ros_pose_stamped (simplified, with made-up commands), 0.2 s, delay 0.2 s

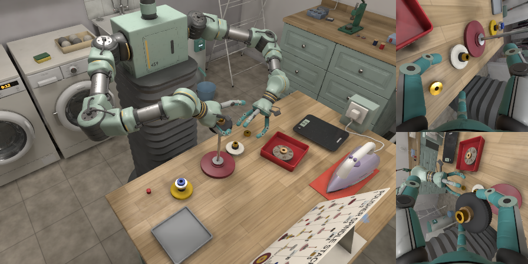R 514 16 263, 6 76 -65, -18 -63 -76, 118, tips 0 -88 144, 33 20 146, -65 37 146. L 473 201 90, 11 -76 -65, 22 -61 76, 127, tips 0 88 144, 44 -26 147, -67 -38 147. Base. Camera 1085 -547 941, -59 44 -68, 60 80 0
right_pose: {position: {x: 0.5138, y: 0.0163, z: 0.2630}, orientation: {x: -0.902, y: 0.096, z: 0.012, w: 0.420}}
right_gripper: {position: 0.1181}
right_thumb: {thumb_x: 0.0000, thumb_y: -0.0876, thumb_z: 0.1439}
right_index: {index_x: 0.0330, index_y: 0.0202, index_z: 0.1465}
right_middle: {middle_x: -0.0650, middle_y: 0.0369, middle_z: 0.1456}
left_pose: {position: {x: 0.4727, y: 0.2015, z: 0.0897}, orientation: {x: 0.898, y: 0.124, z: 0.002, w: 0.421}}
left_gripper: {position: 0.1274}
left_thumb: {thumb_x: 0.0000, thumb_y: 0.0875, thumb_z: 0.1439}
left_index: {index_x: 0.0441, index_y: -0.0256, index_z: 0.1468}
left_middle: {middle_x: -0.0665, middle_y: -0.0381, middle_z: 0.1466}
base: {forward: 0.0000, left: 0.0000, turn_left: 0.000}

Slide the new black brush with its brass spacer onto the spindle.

right_pose: {position: {x: 0.5137, y: 0.0159, z: 0.2298}, orientation: {x: -0.902, y: 0.096, z: 0.013, w: 0.420}}
right_gripper: {position: 0.1027}
right_thumb: {thumb_x: 0.0000, thumb_y: -0.0879, thumb_z: 0.1447}
right_index: {index_x: 0.0280, index_y: 0.0198, index_z: 0.1455}
right_middle: {middle_x: -0.0610, middle_y: 0.0355, middle_z: 0.1467}
left_pose: {position: {x: 0.4728, y: 0.2015, z: 0.0898}, orientation: {x: 0.899, y: 0.124, z: 0.002, w: 0.421}}
left_gripper: {position: 0.1271}
left_thumb: {thumb_x: 0.0000, thumb_y: 0.0878, thumb_z: 0.1443}
left_index: {index_x: 0.0445, index_y: -0.0258, index_z: 0.1468}
left_middle: {middle_x: -0.0664, middle_y: -0.0382, middle_z: 0.1467}
base: {forward: 0.0001, left: -0.0002, turn_left: 0.000}
